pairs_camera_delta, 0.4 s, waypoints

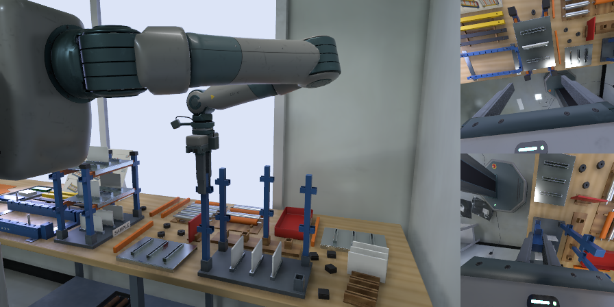R -78 106 942, 1 99 17, 36 -16 92, 22. L -594 -158 1150, 0 99 16, 94 5 -35, 128. Base. Camera 1342, 0 -99 -17

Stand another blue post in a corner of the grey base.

R: position x=+0 y=+12 z=+2 rotation rx=-0.2 ry=+0.5 rz=+0.4 grip=-22 | L: position x=+0 y=+0 z=-1 rotation rx=+0.1 ry=+0.0 rz=+0.0 | base forward=+0 left=+0 turn_left=+0.0
